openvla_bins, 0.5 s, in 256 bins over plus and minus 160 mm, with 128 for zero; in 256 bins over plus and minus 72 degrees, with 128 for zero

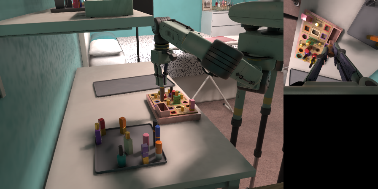R 92 -58 1054, 4 92 39, -81 26 -53, 16. Base. Camera 1344, -4 -92 -39

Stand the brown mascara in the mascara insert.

146 125 198 128 128 128 19 128 128 128
